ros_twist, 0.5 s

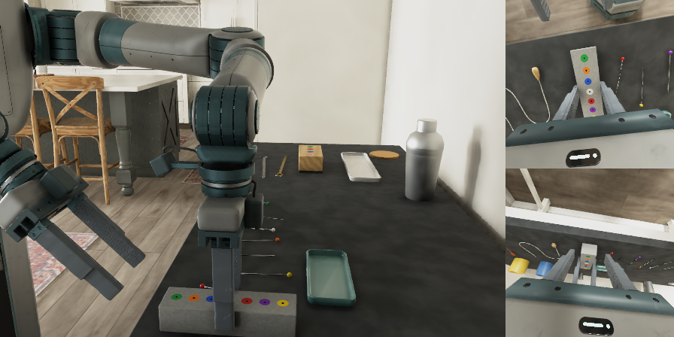R 618 108 73, 50 50 -71, -71 70 0, 74. L 720 209 28, 0 0 -100, -71 71 0, 50. Camera 1144 -93 369, -75 61 -27, 63 78 0

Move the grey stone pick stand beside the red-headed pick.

right_twist: {linear: {x: 0.000, y: 0.000, z: 0.000}, angular: {x: 0.00, y: 0.00, z: 0.00}}
right_gripper: {position: 0.074}
left_twist: {linear: {x: -0.001, y: -0.001, z: -0.004}, angular: {x: 0.00, y: -0.01, z: 0.00}}
left_gripper: {position: 0.074}
